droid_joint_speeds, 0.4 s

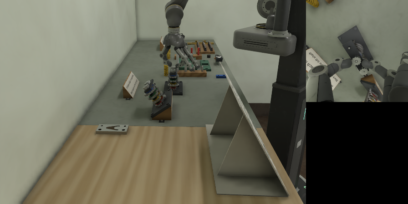R joints -17 35 22 120 -35 34 -140, 429 268 127, 0 0 -100, -99 -16 0, 25, tips 0 -25 158, 30 124 157, 0 23 160, -30 124 157. Torso joints 867. Base. Camera -601 1374 552, 68 -63 -38, -69 -73 -3

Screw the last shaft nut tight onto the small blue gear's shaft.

[-0.02, 0.00, -0.03, 0.01, 0.02, -0.02, 0.10, 0.90, 0.000, 0.012, 0.000, 0.000, 0.000, 0.000, 0.000, -0.014, 0.000, 0.000, 0.000, 0.000, 0.000, 0.000, 0.000, 0.000]
